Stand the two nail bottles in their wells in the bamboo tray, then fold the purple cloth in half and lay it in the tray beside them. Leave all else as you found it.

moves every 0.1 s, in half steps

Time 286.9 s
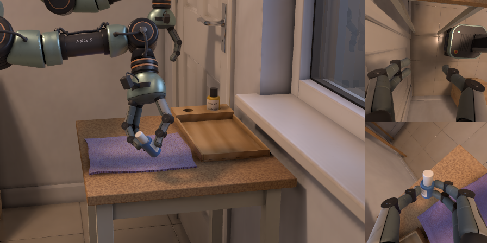C518 R483609552508584446411530534021t500483645i512523646m488519647e399560573 L482597722497599485402494479064t500541646i512460647m488460647e405552723

R501502504464486526500t500509497i500495499m500490497
R501502504465488527500t500511496i500494498m500489496
R499502506465488527500t500509497m500490497
R499502506465490527500t500510496m500489496
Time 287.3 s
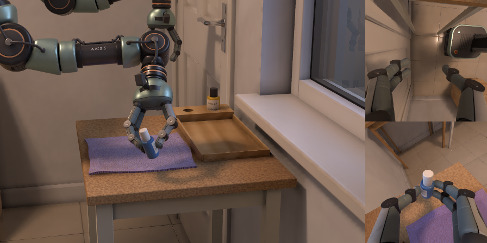C518 R484609552499568427403518519020t500483645i512522646m488519647e405565587 L482597722497599485402494479064t500541646i512460647m488460647e405552723

R499506503467492526500t500509497i500495499m500490497
R499518503471492526500t500507498i500497500m500492498
R499530503476494522500
R498542504484496513500i500496499
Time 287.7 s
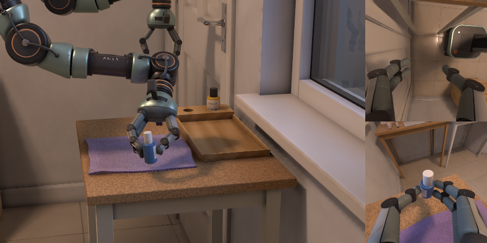C518 R484613552491550414401501511021t500483646i512523646m488519647e411565598 L482597722497599485402494479064t500541646i512460647m488460647e405552722

R497548502
R497540499
R498526501t500508497m500491497
R497512502t500507497m500492497
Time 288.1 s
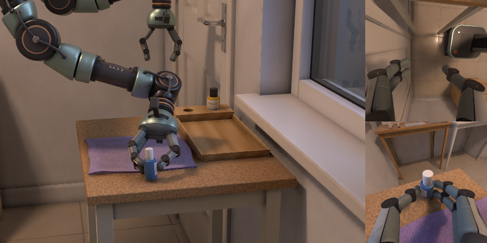C518 R484622552491548413401500510021t500482646i512522646m488519647e416563602 L482597722497599485402494479064t500541646i512460647m488460647e405552722

hold
Rt500508497
Rt500509497i500496499m500491498
Rt500508498m500493498
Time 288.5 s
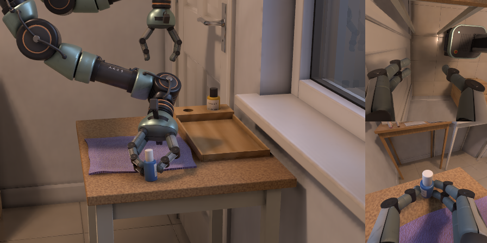C518 R484623552491548413401500510021t500482645i512522646m488519647e416563602 L482597722497599485402494479064t500541646i512460647m488460647e405552723

Rt500502499i500499499m500498499
R498496501497500499500t500499500i500501500m500501500
R498490501492498495500t500498500i500502500m500502500
R499476506489494490500t500497500i500504500m500503500
